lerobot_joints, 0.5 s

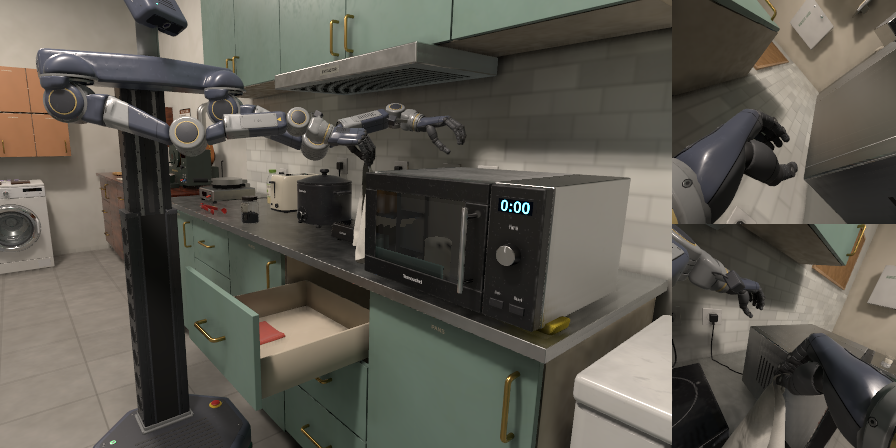R joints -61 77 -16 18 -6 -27 50, 438 507 1217, 9 61 -79, 76 47 45, 0, tips 13 43 125, 22 50 126, 4 51 127, -13 47 121, -27 49 109. L joints 55 74 29 34 34 -62 -67, 543 767 1257, 57 21 -80, -78 -19 -60, 33, tips 15 -23 125, 21 -71 125, 4 -70 126, -13 -71 121, -28 -73 109. Torso joints 744. Camera 1411 -347 1271, -78 59 -19, 60 80 0
{"right_j1.pos": -61.1, "right_j2.pos": 77.4, "right_j3.pos": -16.0, "right_j4.pos": 18.1, "right_j5.pos": -6.0, "right_j6.pos": -27.5, "right_j7.pos": 49.6, "right_grip.pos": 0, "right_thumb_x.pos": 12.7, "right_thumb_y.pos": 42.6, "right_thumb_z.pos": 124.7, "right_index_x.pos": 21.8, "right_index_y.pos": 50.3, "right_index_z.pos": 125.7, "right_middle_x.pos": 4.0, "right_middle_y.pos": 50.7, "right_middle_z.pos": 126.8, "right_ring_x.pos": -12.5, "right_ring_y.pos": 46.9, "right_ring_z.pos": 121.2, "right_little_x.pos": -27.2, "right_little_y.pos": 48.6, "right_little_z.pos": 109.2, "left_j1.pos": 55.2, "left_j2.pos": 74.1, "left_j3.pos": 29.2, "left_j4.pos": 34.5, "left_j5.pos": 34.0, "left_j6.pos": -61.8, "left_j7.pos": -67.3, "left_grip.pos": 34, "left_thumb_x.pos": 14.7, "left_thumb_y.pos": -23.0, "left_thumb_z.pos": 124.7, "left_index_x.pos": 21.1, "left_index_y.pos": -70.8, "left_index_z.pos": 124.9, "left_middle_x.pos": 3.8, "left_middle_y.pos": -70.4, "left_middle_z.pos": 125.5, "left_ring_x.pos": -12.6, "left_ring_y.pos": -70.7, "left_ring_z.pos": 121.5, "left_little_x.pos": -27.6, "left_little_y.pos": -72.9, "left_little_z.pos": 108.9, "t1.pos": 744.1}

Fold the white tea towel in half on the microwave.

{"right_j1.pos": -60.1, "right_j2.pos": 76.1, "right_j3.pos": -16.0, "right_j4.pos": 24.5, "right_j5.pos": -6.0, "right_j6.pos": -32.7, "right_j7.pos": 48.9, "right_grip.pos": 0, "right_thumb_x.pos": 17.6, "right_thumb_y.pos": 64.8, "right_thumb_z.pos": 115.2, "right_index_x.pos": 19.6, "right_index_y.pos": 38.7, "right_index_z.pos": 120.9, "right_middle_x.pos": 4.6, "right_middle_y.pos": 42.3, "right_middle_z.pos": 122.6, "right_ring_x.pos": -12.5, "right_ring_y.pos": 47.6, "right_ring_z.pos": 122.0, "right_little_x.pos": -27.1, "right_little_y.pos": 48.6, "right_little_z.pos": 109.2, "left_j1.pos": 55.1, "left_j2.pos": 74.1, "left_j3.pos": 29.1, "left_j4.pos": 34.7, "left_j5.pos": 33.9, "left_j6.pos": -61.9, "left_j7.pos": -67.2, "left_grip.pos": 37, "left_thumb_x.pos": 14.7, "left_thumb_y.pos": -21.0, "left_thumb_z.pos": 124.8, "left_index_x.pos": 20.9, "left_index_y.pos": -71.1, "left_index_z.pos": 125.1, "left_middle_x.pos": 3.8, "left_middle_y.pos": -72.4, "left_middle_z.pos": 125.5, "left_ring_x.pos": -12.6, "left_ring_y.pos": -72.7, "left_ring_z.pos": 121.4, "left_little_x.pos": -27.6, "left_little_y.pos": -74.9, "left_little_z.pos": 108.9, "t1.pos": 744.2}
